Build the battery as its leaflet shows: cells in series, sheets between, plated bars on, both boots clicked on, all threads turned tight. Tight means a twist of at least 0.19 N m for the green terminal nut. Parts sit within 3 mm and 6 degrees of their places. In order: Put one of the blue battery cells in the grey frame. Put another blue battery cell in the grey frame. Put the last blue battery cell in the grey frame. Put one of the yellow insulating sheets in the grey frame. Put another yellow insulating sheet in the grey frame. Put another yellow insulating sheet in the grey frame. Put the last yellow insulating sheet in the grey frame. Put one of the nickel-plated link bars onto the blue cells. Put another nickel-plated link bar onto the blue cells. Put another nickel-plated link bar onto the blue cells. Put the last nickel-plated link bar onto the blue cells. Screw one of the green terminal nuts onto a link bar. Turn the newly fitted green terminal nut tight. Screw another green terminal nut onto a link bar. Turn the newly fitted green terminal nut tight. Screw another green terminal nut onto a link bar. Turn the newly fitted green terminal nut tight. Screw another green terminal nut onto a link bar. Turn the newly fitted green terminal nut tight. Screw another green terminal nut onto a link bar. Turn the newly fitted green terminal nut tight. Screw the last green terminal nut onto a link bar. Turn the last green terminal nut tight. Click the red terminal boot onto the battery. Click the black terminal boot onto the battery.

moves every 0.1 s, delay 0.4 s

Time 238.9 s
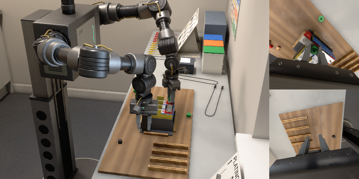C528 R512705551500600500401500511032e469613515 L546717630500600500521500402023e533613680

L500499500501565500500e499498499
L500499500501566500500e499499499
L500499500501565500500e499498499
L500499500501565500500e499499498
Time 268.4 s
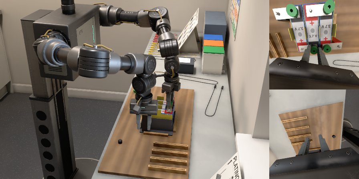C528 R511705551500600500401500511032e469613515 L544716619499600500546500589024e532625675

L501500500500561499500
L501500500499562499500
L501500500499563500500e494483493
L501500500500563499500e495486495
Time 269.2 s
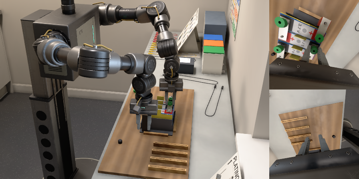C528 R511705551500600500401500511032e469613515 L545716620499600500599500488024e530617673

L500500499499563499500e500499500
L500500499499562499500e500499500
L500500499499562499500e501502501
L500500499499563499500e501503500
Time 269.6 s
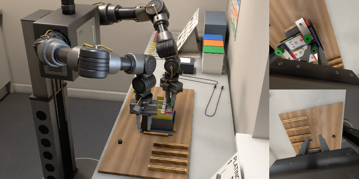C528 R512705551500600500401500511032e469613515 L545716619500600500558500418024e529615672

L500500499499563499500e501501501
L499500500499562499500e500500499
L499500500499562500500e501501501
L499500500499563500500e500499500
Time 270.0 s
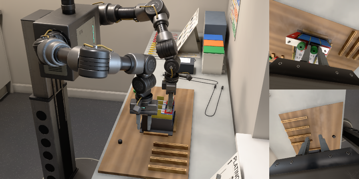C528 R512705551500600500401500511032e469613515 L545716619500600500479500402024e529615671

L499500500499562500500e499498498
L499500500499563500500e500499500
L499500501499563500500e501502500
L499500501500562500500e501502501
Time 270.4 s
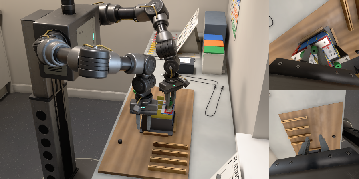C528 R511705551500600500401500511032e469613515 L545716619500600500413500450024e529615671

L500500501499563500500e501501501
L500500501499562500500
L500500501500557499500
L500500501500548499500
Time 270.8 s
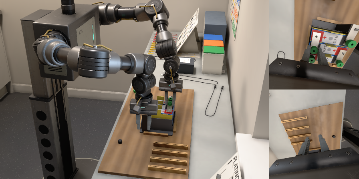C528 R511705551500600500401500511032e469613515 L544716619500600500405500531024e529614671

L500500501500530500500
L500500500500514500500
hold
hold
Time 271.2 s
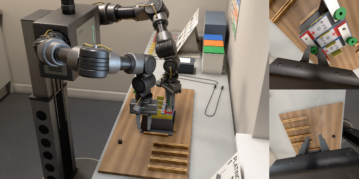C528 R511705551500600500401500511032e469613515 L544716619500600499457500590024e528613670

hold
L500500500500482499510
L500500500500464499507
L501500499500449500500
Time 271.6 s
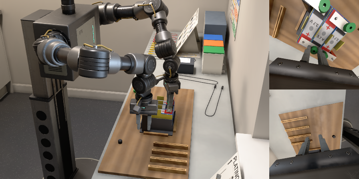C528 R511705551500600500401500511032e469613515 L544716619499600500483500599024e527611669

L501501499500443500500
L501501500500439500500
L500500500500438500500
L500500500500437500500
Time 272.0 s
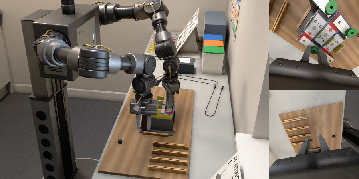C528 R511705551500600500401500511032e469613515 L544716619500600500463500593031e528612670

L501500500500437500500
L501500500500438500500
L501500500500438500500
L500500501500438500500e502507503
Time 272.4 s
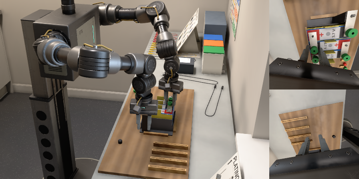C528 R512705551500600500401500511032e469613515 L544716619500600500408500539031e530618672

L501500501500437500500e500501500
L500499501500438500500
L500500501500438500500e500500500
L500501502500438500500e501498502
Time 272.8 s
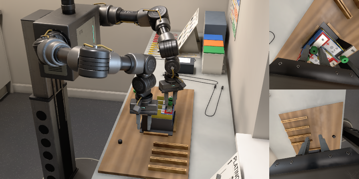C528 R512705551500600500401500511032e469613515 L545716619500600500409500459031e532624674

L501500501500438500500e499497499
L499499501500438500500e501499502
L499500501500438500500e501501502
L499499501500438500500e501500502
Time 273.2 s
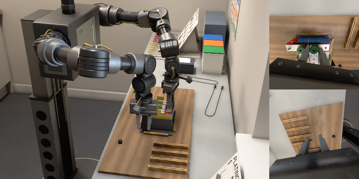C528 R511705551500600500401500511032e469613515 L545716619500600500470500405031e532626675

L499500501500438500500e500498500
L499500501500438500500e500499500
L499500500500438500500e501500501
L499500500500438500500e500500500
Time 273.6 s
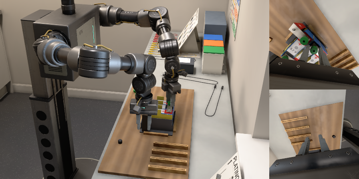C528 R512705551500600500401500511032e469613515 L545716619500600500550500413031e532625675

L500500500500438500500e500498500
L499500500500438500500e500499500
L499500500499438500500e500499500
L499500500499443500500e500500500
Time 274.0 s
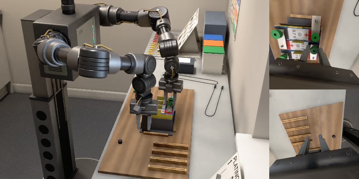C528 R511705551500600500401500511032e469613515 L545716619500600500598500478031e532625675

L499500500500454500482
L500500500500487501500
L500500500500523500500
L501499500500549500500
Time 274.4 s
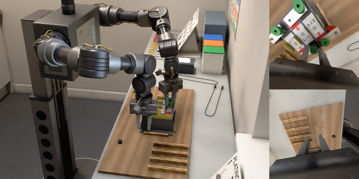C528 R512705551500600500401500511032e469613515 L544716619501600500582499557031e532625675

L501499500500560500500e496483496
L501499500500564500500
L501499500500565500500
L501499500500566500500e494483493
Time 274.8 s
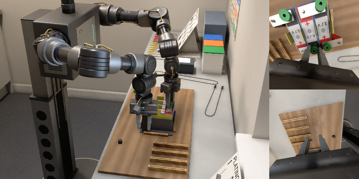C528 R512705551500600500401500511032e469613515 L544716619500600500566500575024e532625675

L501499500500565500500
L501499500500564500500e497492497
L501499499500564499500e499498499
L501499499500564500500e500501500
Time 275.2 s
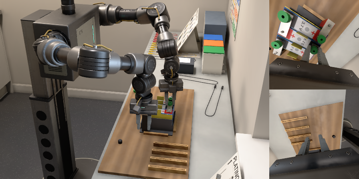C528 R511705551500600500401500511032e469613515 L545716619500600500600500502024e530619673

L500499499500566500500e500502499
L500499499500565499500e500501499
L500499499500564500500e500500500
L500499499500564500500e499498499
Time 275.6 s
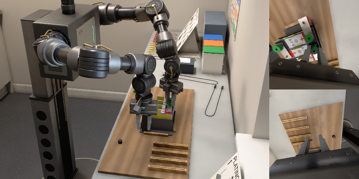C528 R511705551500600500401500511032e469613515 L545717619500600500567500426024e529615671

L500499499500565499500e500500500
L500499499500565499500e500499501
L499499500500565500500e500500500
L499499500500565500500e499498499
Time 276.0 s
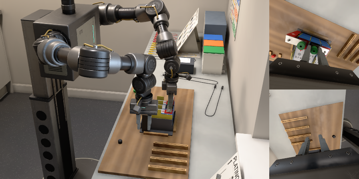C528 R512705551500600500401500511032e469613515 L545717619500600500486500401024e529616671

L499499500500565500500e500499500
L499499500500565500500e501502501
L499499500500565500500
L499499500500566500500e499497500
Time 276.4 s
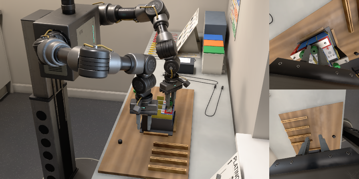C528 R512705551500600500401500511032e469613515 L545717619500600500416500446024e529616671

L499499501500566500500e500498501
L499499501500566500500
L500499501500564500500
L500499501500559500500
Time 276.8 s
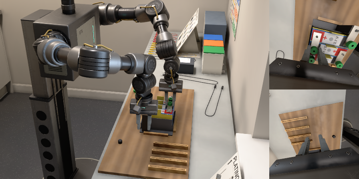C528 R512705551500600500401500511032e469613515 L544717619500600500404500529024e529616671

L500499501500550499500
L500499500500531500500
L500499500500513500500
hold
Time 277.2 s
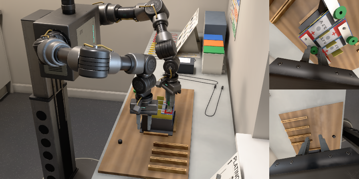C528 R512705551500600500401500511032e469613515 L544717619500600500461500592024e528613670

hold
hold
hold
hold
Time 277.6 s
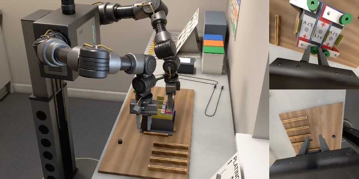C528 R512705551500600500401500511032e469613515 L544717619500600500506500600024e526610668

L500498500
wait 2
L500498500500482500510
L500497499499463500507
L500498499499447500500
L500500500500440500500
L500501500500437500500
L500500500500436500500
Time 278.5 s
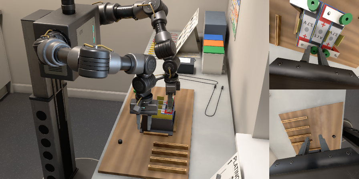C528 R512705551500600500401500511032e469613515 L544717619500600500500500600029e526610668

L500500500500436500500
L500500500500436500500
L501500500500436500500
L501500501500435501500
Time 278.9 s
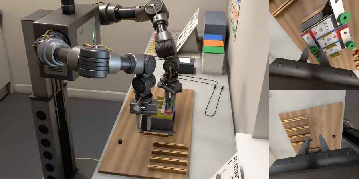C528 R512705551500600500401500511032e469613515 L544716619500600500431500573031e529615671

L501500500500435500500e502510502
L501500501500436500500e502505503
L500500500500435500500e501503501
L500500501500435500500e500501500
